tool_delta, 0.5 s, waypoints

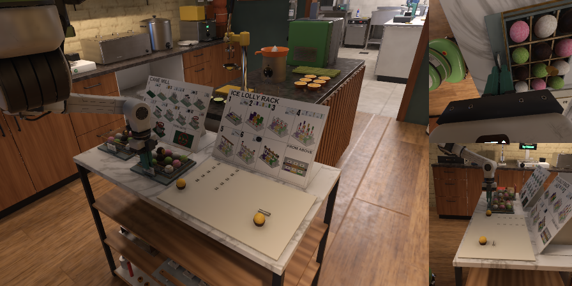R -283 574 909, 0 100 0, 57 0 82, 7. Base. Camera 1450, -2 47 88, 100 4 0

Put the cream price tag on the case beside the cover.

R527470410499500500540 B500500500
